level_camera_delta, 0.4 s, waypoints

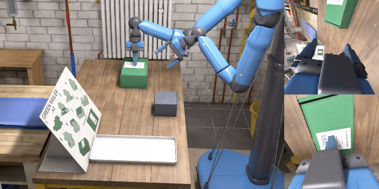R -38 906 1905, 0 98 -21, -100 1 4, 0. L 111 810 1748, -77 64 5, 64 77 -3, 94. Base. Camera 1008, 0 51 86, 100 0 0

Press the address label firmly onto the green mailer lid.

R501500501500500500501 L502499498499498499500 B500500500
